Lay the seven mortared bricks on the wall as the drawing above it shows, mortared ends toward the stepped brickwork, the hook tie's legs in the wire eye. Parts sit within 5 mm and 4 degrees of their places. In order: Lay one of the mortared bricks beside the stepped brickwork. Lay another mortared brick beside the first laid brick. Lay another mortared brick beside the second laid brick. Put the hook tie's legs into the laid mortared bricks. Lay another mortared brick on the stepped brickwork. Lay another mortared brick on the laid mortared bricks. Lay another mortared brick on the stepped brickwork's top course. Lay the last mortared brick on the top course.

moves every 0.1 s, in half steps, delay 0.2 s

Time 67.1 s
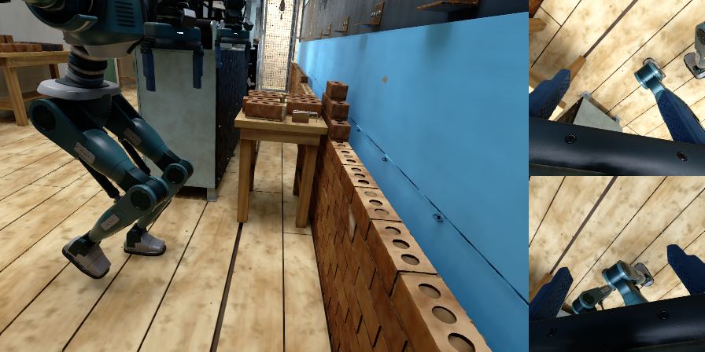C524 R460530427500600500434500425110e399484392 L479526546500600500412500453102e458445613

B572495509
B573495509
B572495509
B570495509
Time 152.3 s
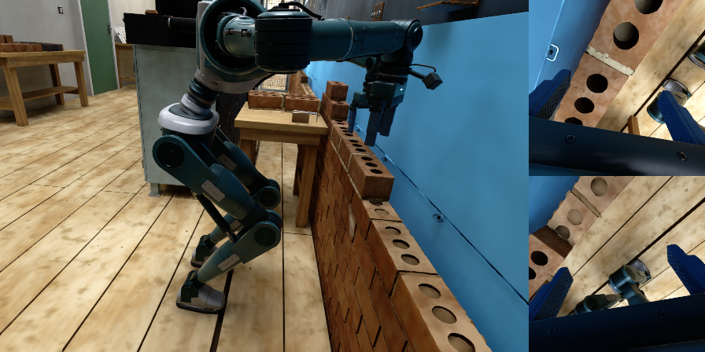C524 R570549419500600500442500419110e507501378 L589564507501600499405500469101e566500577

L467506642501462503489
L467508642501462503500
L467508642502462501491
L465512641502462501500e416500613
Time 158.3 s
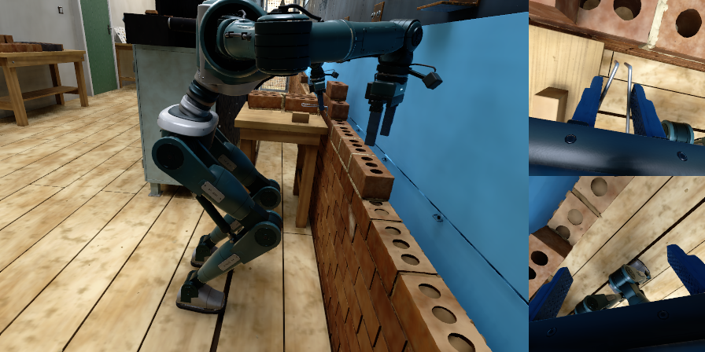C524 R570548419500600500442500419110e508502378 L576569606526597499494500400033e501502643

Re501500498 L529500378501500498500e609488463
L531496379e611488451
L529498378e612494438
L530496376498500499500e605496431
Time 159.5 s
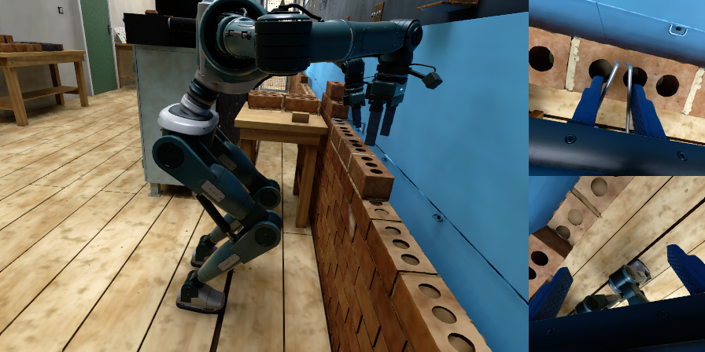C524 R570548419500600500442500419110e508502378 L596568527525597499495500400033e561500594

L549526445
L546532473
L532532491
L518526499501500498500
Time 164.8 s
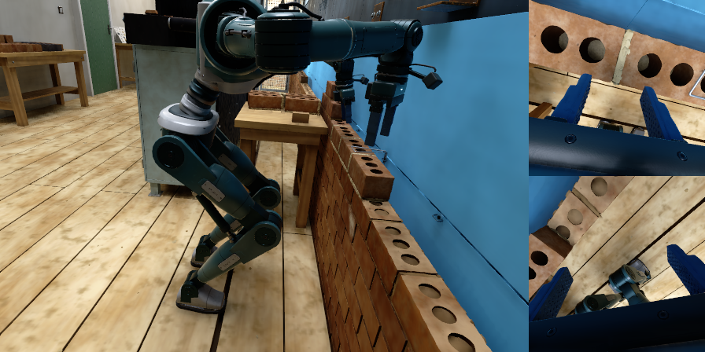C524 R570549419500600500442500419110e508502378 L585567558521598499500499400058e541499624

L434486622501498509506
L435488625501496509500
L436490623501496509507
L436490623501496507500
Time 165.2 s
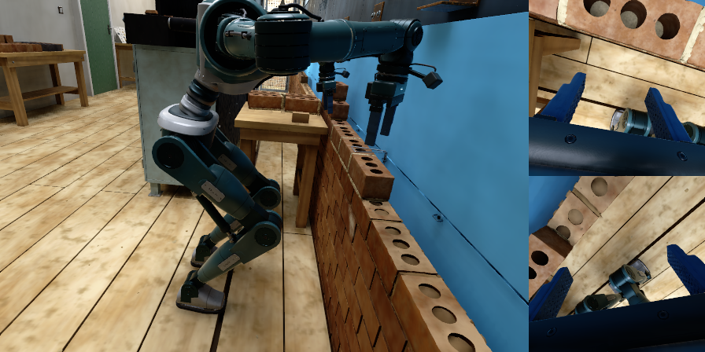C524 R570548419500600500442500419110e508502378 L571564584517599499502499400070e513499640

L435492625501496507506
L435494625501496509500
L438496624501496509507e388518493
L440496624501496507500e404518486
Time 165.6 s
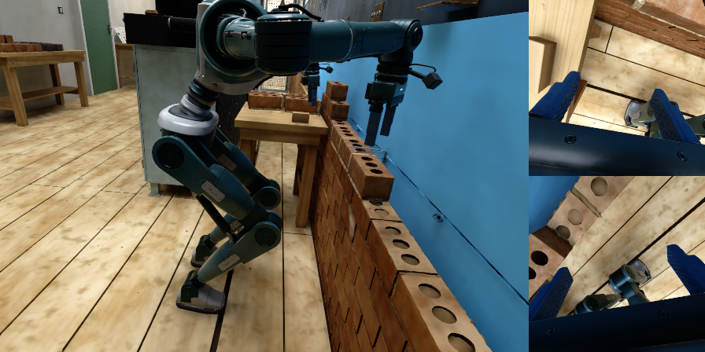C524 R570548419500600500442500419110e508502378 L558562610513599500504499400083e485502644

L440496624501498507506e418512483
L438496624501498509500e438510483
L439494622501496509506
L441494623501496507500
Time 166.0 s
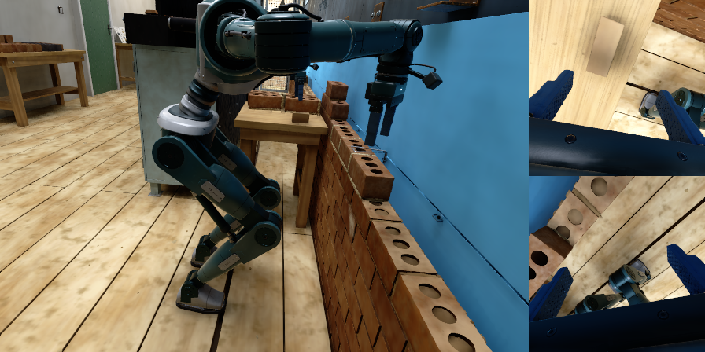C524 R570549419500600500442500419110e508502378 L545561637508600500506499400096e466505640

L440496624501496507500
L440498624501496507500e487502495
L441502623500496506500e498502499
L441508623500496504500e507500503
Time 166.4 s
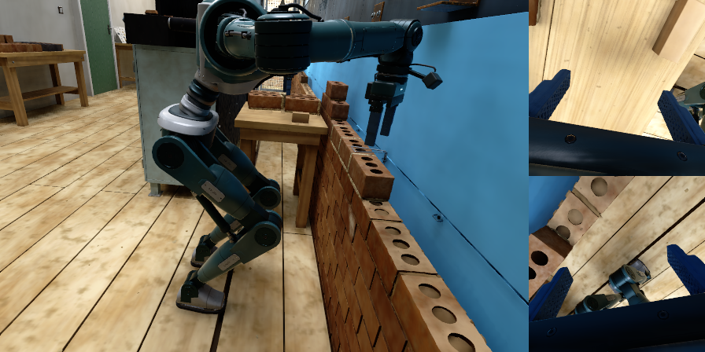C524 R570548419500600500442500419110e508502378 L532560663503600500509500400102e460505638

L443512621502496505500e522498509
L446518619
L449524613502498501500
L454526600502498501500
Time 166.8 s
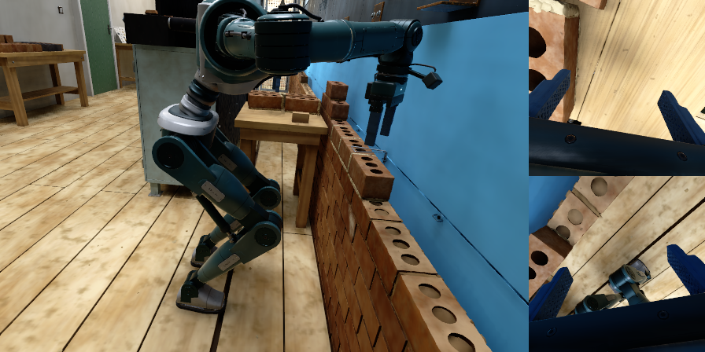C524 R570548419500600500442500419110e508502378 L519562689500600499511499401102e464505640

L464526582
L474522563504498502500
L483518547
L491510527
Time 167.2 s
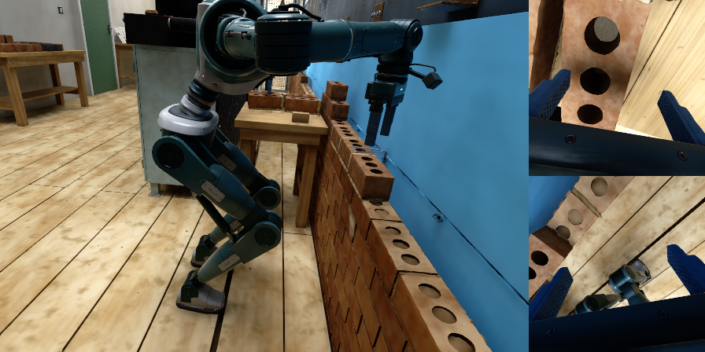C524 R570548419500600500442500419110e508502378 L510568707500600499513499401102e474505642

hold
hold
L502500501
L502502501
L504510500498498499500
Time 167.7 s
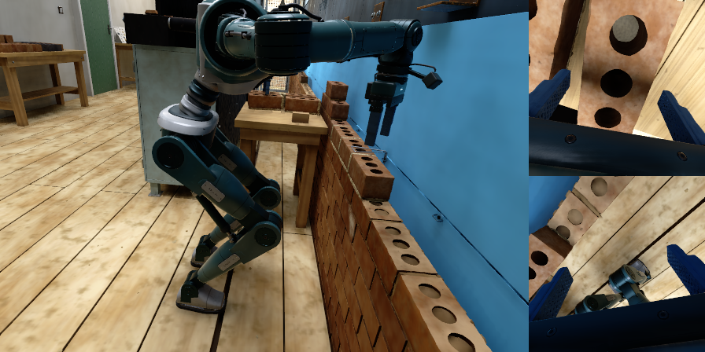C524 R570548419500600500442500419110e508502378 L509569710500600500513500401102e478505643

L505522498
L503534499
L502542501501500498500
L502544501
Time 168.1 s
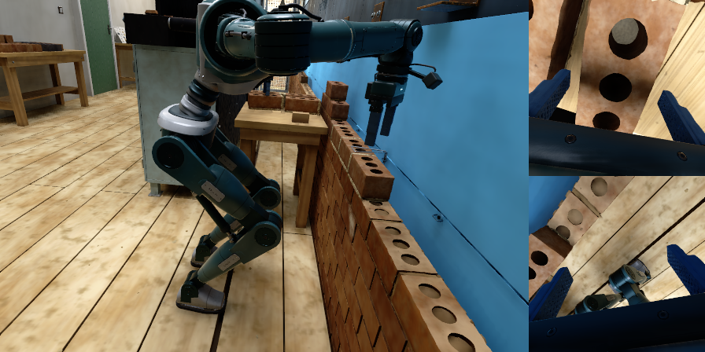C524 R570548419500600500442500419110e508502378 L510573710500600499514499401102e480505643

L499544502
L499540502e521516502
L499534502
L502524501
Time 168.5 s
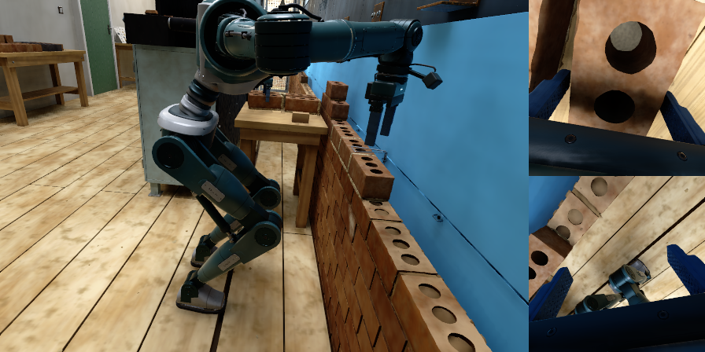C524 R570548419500600500442500419110e508502378 L510583710501600499514499401102e483508643

L499514502
L499508502
hold
hold
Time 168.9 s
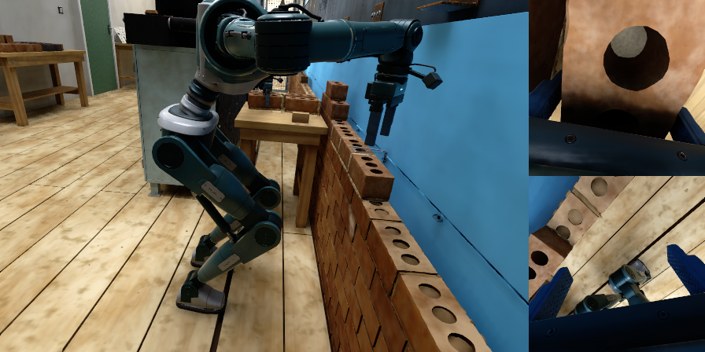C524 R570548419500600500442500419110e508502378 L510588710501600499514499401102e485509643

L500500500500500500469
hold
hold
hold
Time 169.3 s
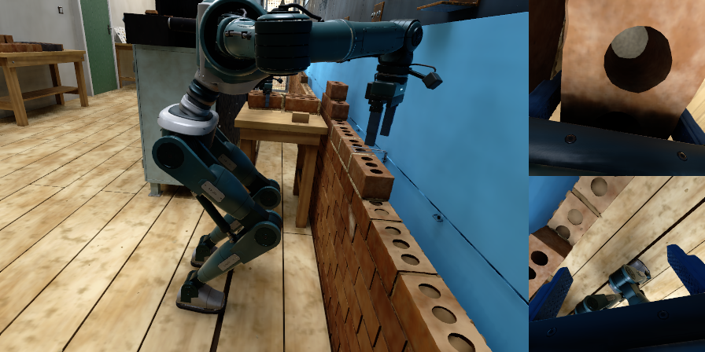C524 R570548419500600500442500419110e508502378 L510588710501600499514499401092e485509643

hold
hold
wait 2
L498502499506500502500
L498498499514500504500
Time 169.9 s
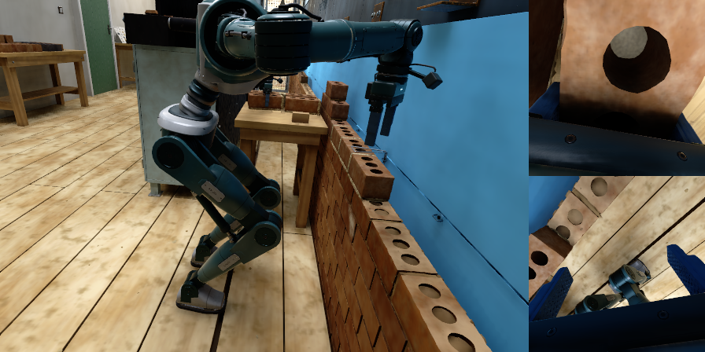C524 R570548419500600500442500419110e508502378 L510588710501600499514499401085e485509643

L499494497522500505500
L499490497531500504500e428478492
L499484497534500506500
L500482496537500505500
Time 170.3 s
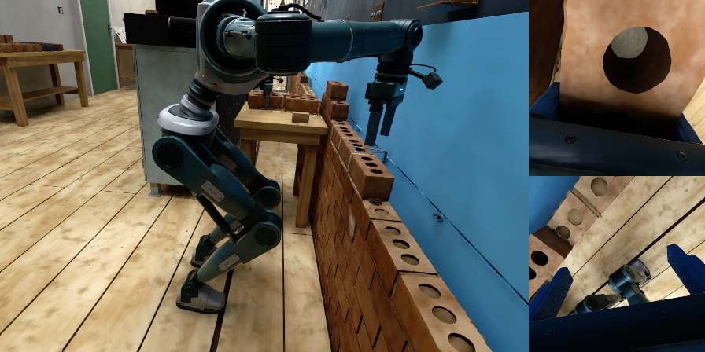C524 R570548419500600500442500419110e508502378 L510586709499599512514512402085e474507642

L495478491535502504500
L492474484532502502500
L485464468527502503500
L486450451525500502500
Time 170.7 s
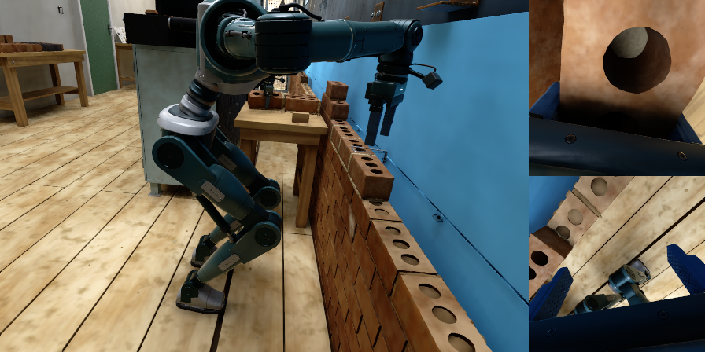C524 R570548419500600500442500419110e508502378 L509583707495593536513536408085e463502639

L496426427515494500500
L504424411507486499500
L520436404503478499500e479488487
Re502502501 L530452402503470499500e502504501
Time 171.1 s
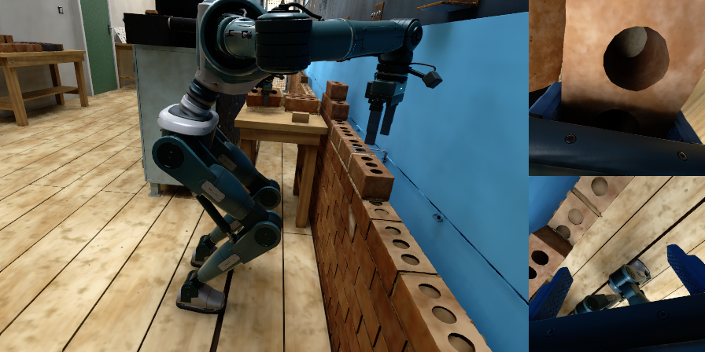C524 R570548419500600500442500419110e508502378 L507573692492589545517546413085e452496634

L540456399503468499500
L542468403503466499500
L548462399500466500500
L554460397502466501500
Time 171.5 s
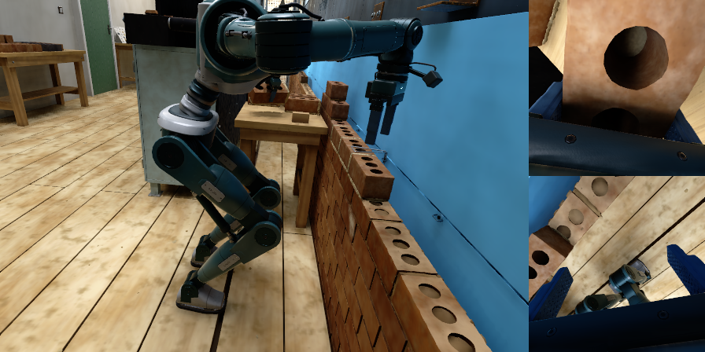C524 R570548419500600500442500419110e508502378 L514567671481589542538546420085e455496636

L559464399503466499500e577518528
L563476401502466501500e588522528
L567480402500466500500
L569480401500466500500
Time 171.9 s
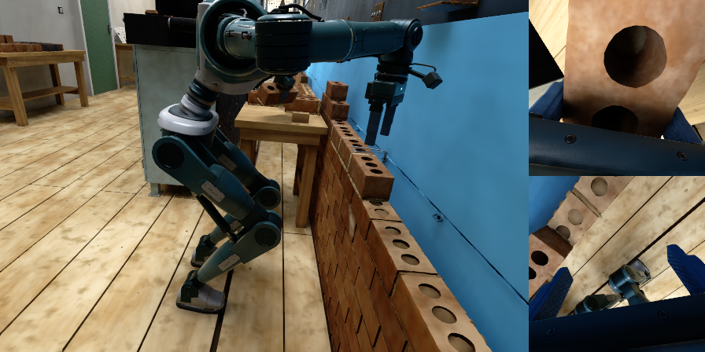C524 R570548419500600500442500419110e508502378 L526564651470589535558546433085e470499641

L570482404502466501500
L572484404502466501500
L574482405500466500500
L573490407500466500500
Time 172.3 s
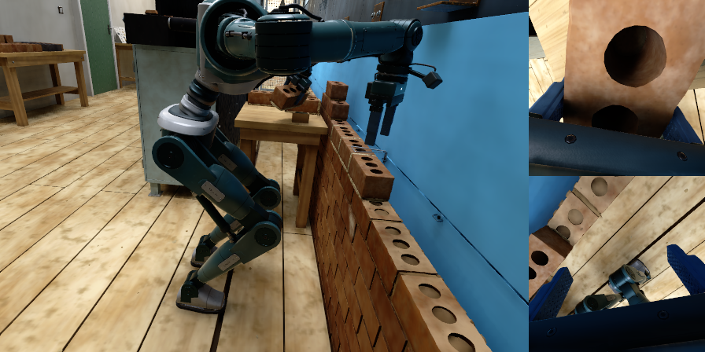C524 R570548419500600500442500419110e508502378 L540563631462589526574546451085e493501644

L575474408500466500500
L575466408500466500500e600498472
L575460412499468497500e589492468
L570462421500470496500e574494468
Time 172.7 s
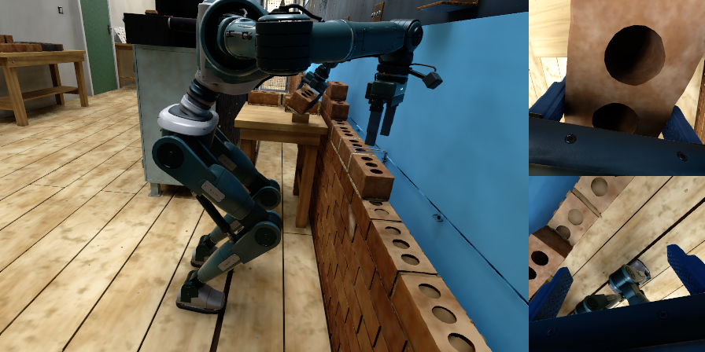C524 R570548419500600500442500419110e508502378 L555561612456589515584546472085e515502639

L560458434500474496500e556492474
L548458446498478495500e544490477
L536460461500484496500e531490483
L524466473499490497500e522492488
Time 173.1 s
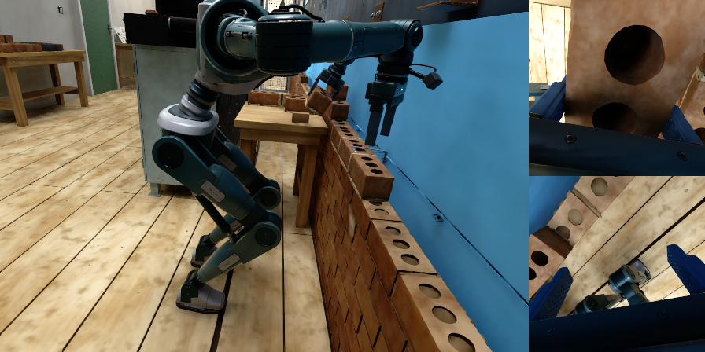C524 R570549419500600500442500419110e508502378 L568556598457590505590543490085e528501633

L512474486e512494492
L507482494500498500500e506494496
Le503496497
hold
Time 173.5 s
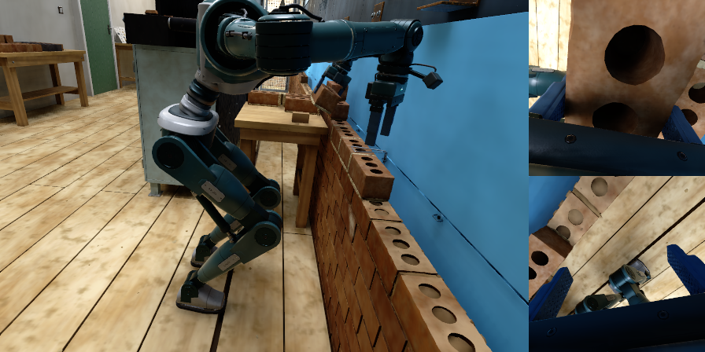C524 R570548419500600500442500419110e508502378 L571554595459591503591542495085e531500632

L498486499
L489494500498500504500
L480506500
L481518505
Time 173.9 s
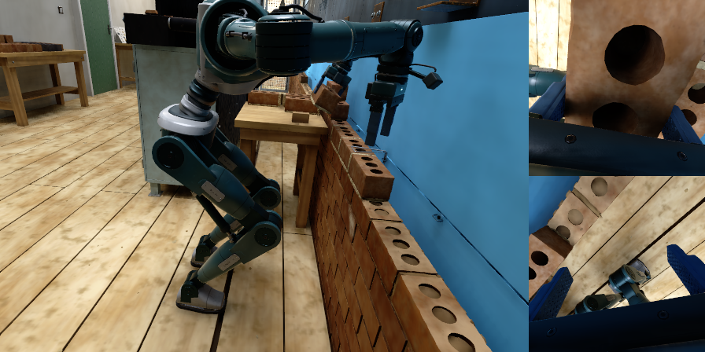C524 R570548419500600500442500419110e508502378 L570554595458591502591542495085e530501632

L494524510
L528526520
L562522528
L575514522501498498500e545506469
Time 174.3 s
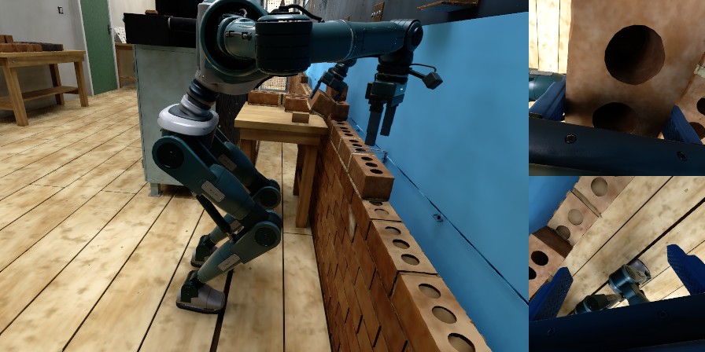C524 R570548419500600500442500419110e508502378 L570562597458591502590542495085e529503633

L571506512500498494500e537500472
L572504504499500482500e526496480
Re501498503 L575504501500500470500e513496490
L574502500500500463500e498498499
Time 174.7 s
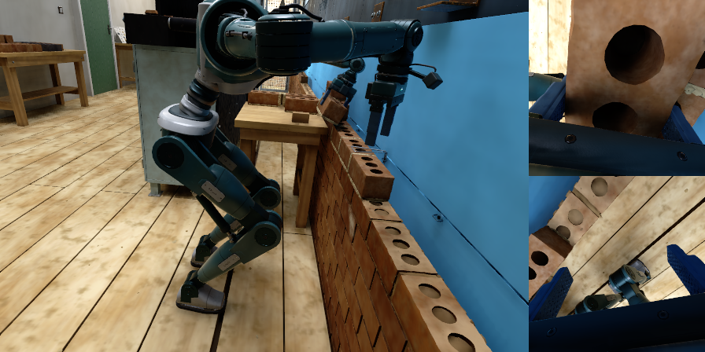C524 R570549419500600500442500419110e508503378 L585568601463593500593537495085e537505627

L565500501498502462500e494500504
L547500507499500467500e486498512
Re500498500 L529494508500500474500e481498514
L514490508500500480500e479502515
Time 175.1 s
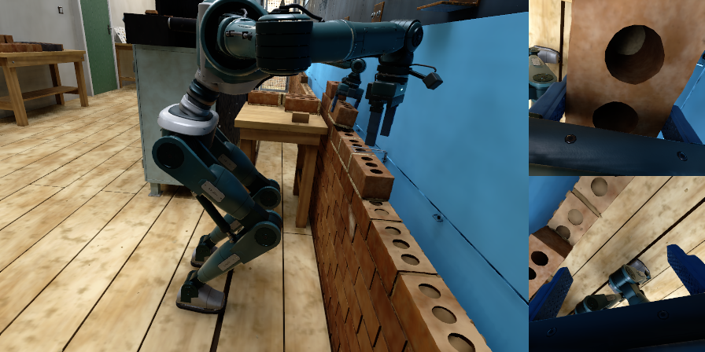C524 R570549419500600500442500419110e508503378 L599572602488599499599512495085e536505628

L503490503499500487500e482498512
L498492504e488498508
L498494504e494498504
L498496504501498498500e497500503
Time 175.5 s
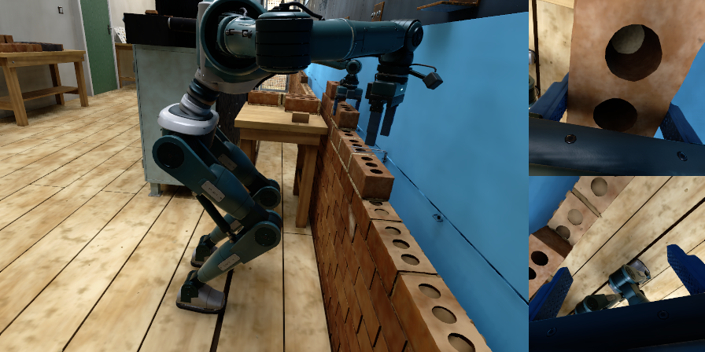C524 R570548419500600500442500419110e507501378 L600574603499600499600501494085e533506630

L499498502e497496503
Le500496500
hold
hold
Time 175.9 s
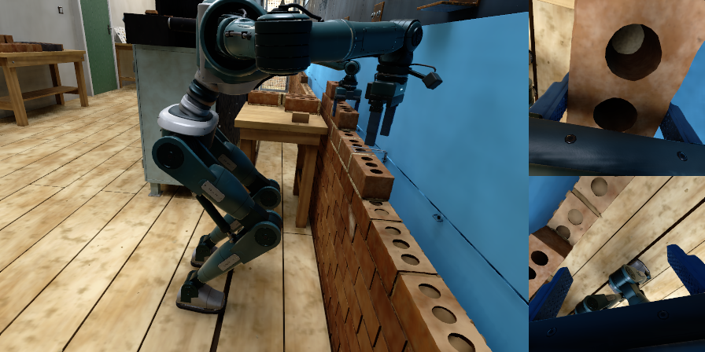C524 R570548419500600500442500419110e508502378 L600575603500600498600500495085e532506631

hold
L499492502502498501509
L499500502502498501516
hold
L500498500
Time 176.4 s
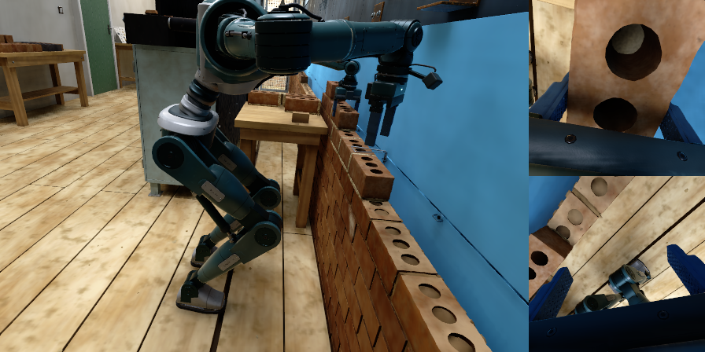C524 R570549419500600500442500419110e508502378 L600575603500600499600500495085e532506631

hold
hold
L496504500
L497500501500500500500
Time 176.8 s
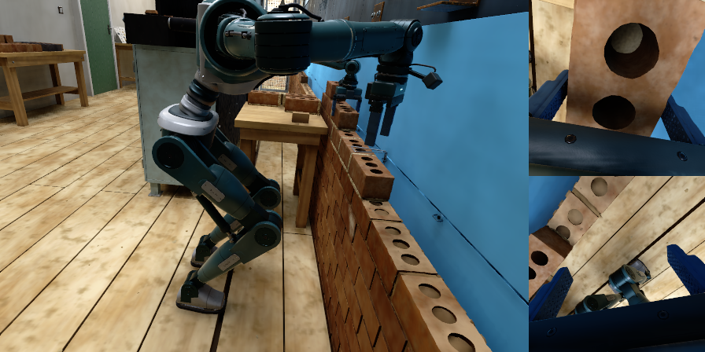C524 R570549419500600500442500419110e508502378 L600574603500600499600500495101e532506630

L497478501
L497452501500502500500
L494430515500514500500
L486422533500528500500
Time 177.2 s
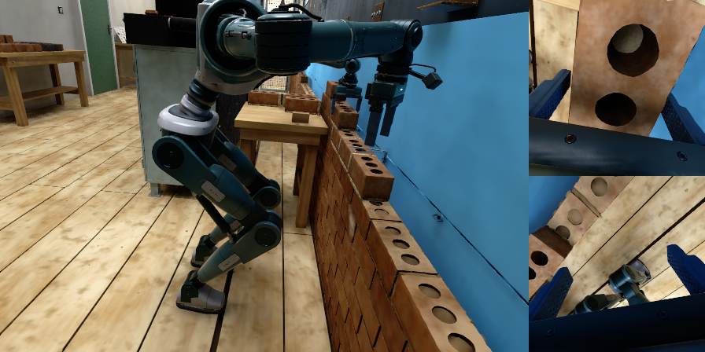C524 R570549419500600500442500419110e508502378 L600569603500600499600500495101e531505631

L471426564499544502500
Re500502500 L456440590501558503500e442478530
L447466608501564503500
L439490611501566503500
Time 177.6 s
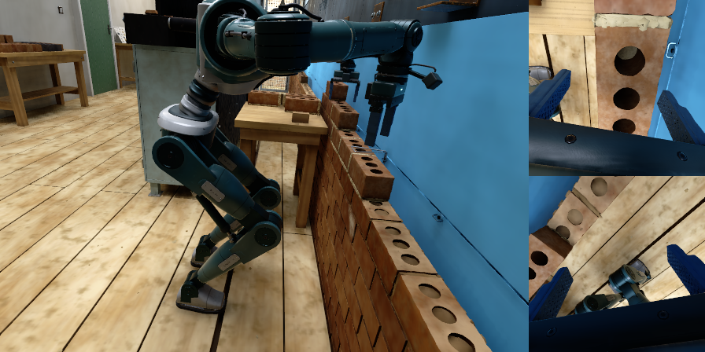C524 R570548419500600500442500419110e508502378 L594554616500600499593500464101e522500636

L436510612501566503500
L434520611500566500500
L433530609500566500500
L432536606502566501500
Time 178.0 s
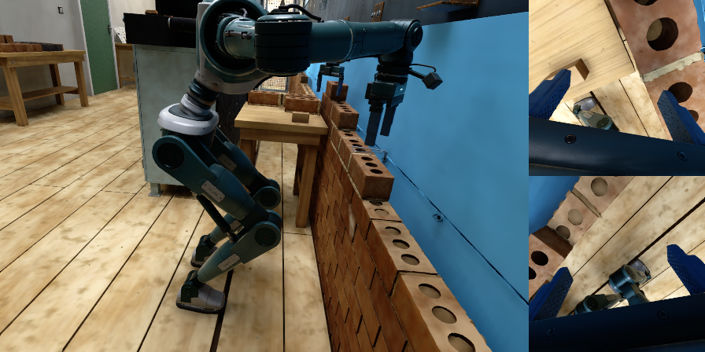C524 R570549419500600500442500419110e508502378 L580555640500600500565500424101e506500642

L434538602502566501500
L436540597499562502500
L444538583499554502500
L455532568502546501500
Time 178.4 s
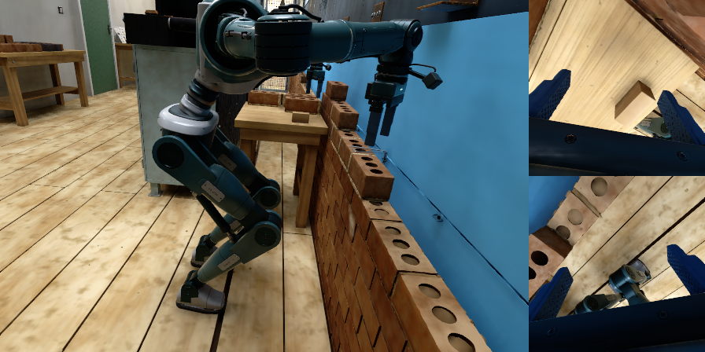C524 R570548419500600500442500419110e508502378 L566563662500600500523500403101e495500644

L465524553502536501500
L476518538500526500500
L487510521500514500500
L495504507
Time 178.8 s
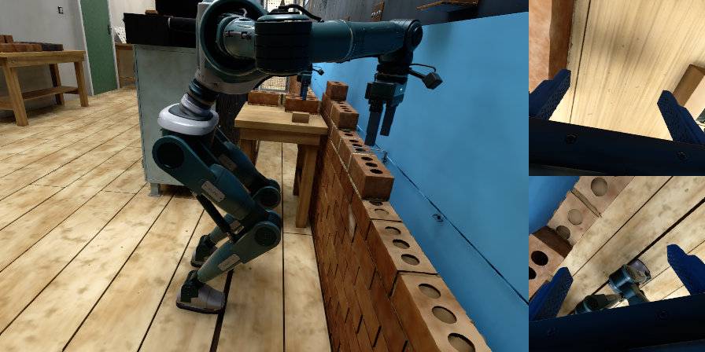C524 R570548419500600500442500419110e508502378 L558568674500600500496500400101e492500644

hold
hold
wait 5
B500502500
B501507499
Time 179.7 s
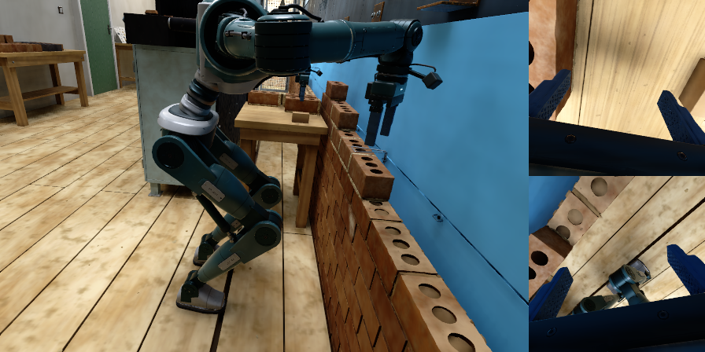C524 R570548419500600500442500419110e508502378 L558569675500600500494500400101e491500644

L502502501 B502514499
B503521499
L500502500 B504527499
B505531498
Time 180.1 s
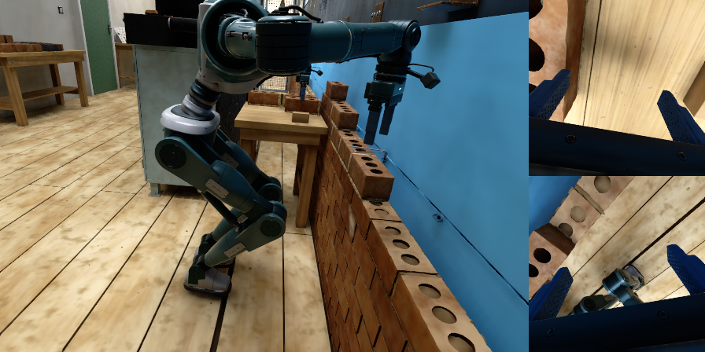C524 R570549424500600500442500419110e508502383 L559569680500600500494500400101e493500649

B505533498
B505533498
B505530498
B504526498
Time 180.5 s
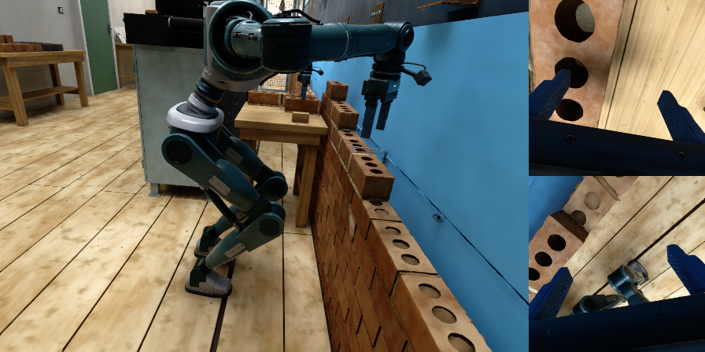C524 R573548437500600500441500419110e510502397 L563569693500600500493500400101e496500663

B503520499
B502513500
hold
hold
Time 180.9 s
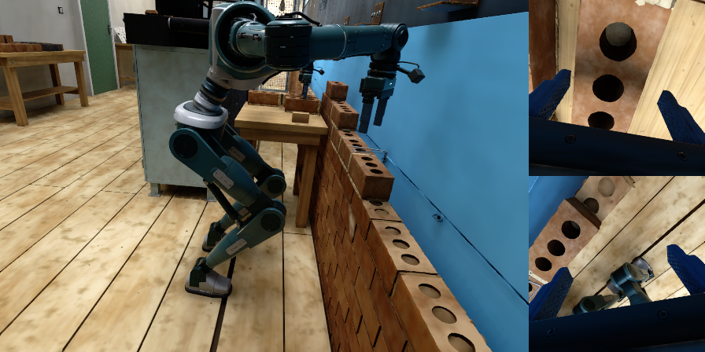C524 R575548446500600500441500419110e512502406 L566569702500600500493500400101e499500672

hold
hold
hold
hold
